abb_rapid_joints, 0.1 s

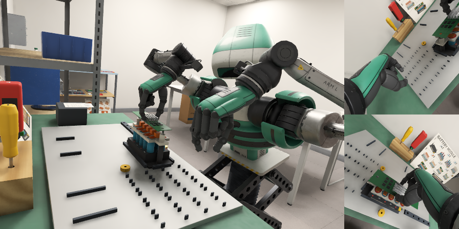R joints 136 28 -91 109 82 -88 80, 511 1 140, 0 0 -100, 100 1 0, 18, tips 15 25 124, 15 71 125, 7 45 63, -10 43 56, -22 42 51. L joints 129 78 -83 117 94 -78 21, 510 270 149, 1 1 -100, -94 34 0, 13, tips 15 -27 124, 15 -67 125, 6 -44 74, -10 -41 66, -22 -39 59. Torso joints 121. Base. Camera 821 587 313, -54 -81 -24, -84 52 13
T_ROB_R: MoveAbsJ [135.8,28.3,-90.8,109.0,81.6,-87.8,80.4], vmax, fine, tool0;
T_ROB_R: g_MoveTo 17.5;
T_ROB_R: Set_thumb [15.4,25.3,124.1];
T_ROB_R: Set_index [15.4,70.6,125.5];
T_ROB_R: Set_middle [6.6,44.9,62.9];
T_ROB_R: Set_ring [-9.9,43.0,55.9];
T_ROB_R: Set_little [-21.9,42.0,50.9];
T_ROB_L: MoveAbsJ [129.4,77.8,-83.2,116.6,93.7,-78.4,21.2], vmax, fine, tool0;
T_ROB_L: g_MoveTo 13.1;
T_ROB_L: Set_thumb [14.8,-27.1,124.0];
T_ROB_L: Set_index [15.4,-66.7,125.4];
T_ROB_L: Set_middle [6.2,-43.7,74.0];
T_ROB_L: Set_ring [-9.8,-40.6,65.7];
T_ROB_L: Set_little [-21.5,-38.8,59.3];
Set_torso [120.8];
Set_base [0.0,0.0,0.0];

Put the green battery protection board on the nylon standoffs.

T_ROB_R: MoveAbsJ [135.7,28.6,-90.7,109.6,81.2,-87.6,80.9], vmax, fine, tool0;
T_ROB_R: g_MoveTo 2.6;
T_ROB_R: Set_thumb [16.2,39.3,120.4];
T_ROB_R: Set_index [16.5,56.5,121.3];
T_ROB_R: Set_middle [6.6,44.9,62.8];
T_ROB_R: Set_ring [-10.0,43.2,55.8];
T_ROB_R: Set_little [-21.5,42.0,50.8];
T_ROB_L: g_MoveTo 12.7;
T_ROB_L: Set_thumb [14.6,-26.9,124.0];
T_ROB_L: Set_index [15.3,-66.4,125.3];
T_ROB_L: Set_middle [5.8,-43.2,73.6];
T_ROB_L: Set_ring [-9.8,-40.4,65.1];
T_ROB_L: Set_little [-21.3,-38.8,59.4];
